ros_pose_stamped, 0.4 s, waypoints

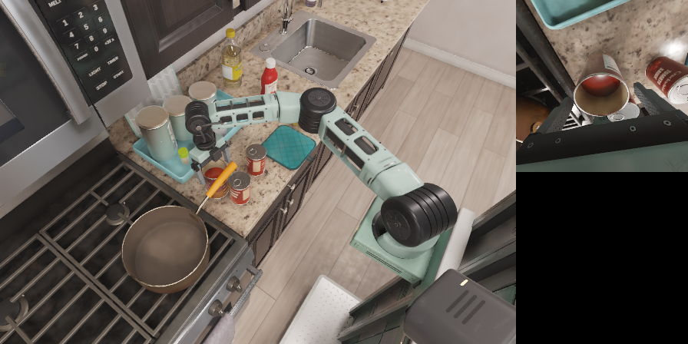R 794 -52 1043, -19 2 -98, -9 -100 0, 110. Camera 351 362 1907, 31 -47 -83, -82 -58 3
pose: {position: {x: 0.7945, y: -0.0525, z: 1.0428}, orientation: {x: -0.995, y: 0.042, z: 0.094, w: 0.006}}
gripper: {position: 0.1100}

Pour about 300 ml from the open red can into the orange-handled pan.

pose: {position: {x: 0.7935, y: -0.0521, z: 1.0029}, orientation: {x: -0.994, y: 0.044, z: 0.103, w: 0.004}}
